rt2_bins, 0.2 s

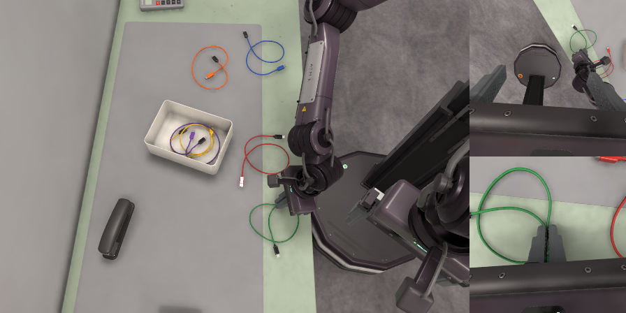R 424 -254 13, 25 -21 -95, -65 -76 -1, 3. L 508 -69 448, 0 0 -100, 0 -100 0, 110. Camera 707 -175 945, -30 -25 -92, -64 76 0

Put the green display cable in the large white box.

0 130 130 145 128 128 128 255 128 128 128 128 128 128 0
